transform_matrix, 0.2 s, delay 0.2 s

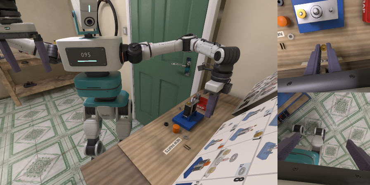R 304 -165 1158, 0 0 -100, 0 -100 0, 128. L 310 594 946, 0 0 -100, -69 73 0, 15. Camera 784 307 1309, -88 -6 -48, -5 100 -2
right matrix: 1.000 -0.002 -0.004 0.304 -0.002 -1.000 0.003 -0.165 -0.004 -0.003 -1.000 1.158; gripper: 0.128
left matrix: -0.728 -0.686 -0.002 0.310 -0.686 0.728 0.002 0.594 0.000 0.003 -1.000 0.946; gripper: 0.015

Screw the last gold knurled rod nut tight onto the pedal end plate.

left matrix: 0.010 -1.000 -0.003 0.295 -1.000 -0.010 0.003 0.586 -0.003 0.003 -1.000 1.015; gripper: 0.000
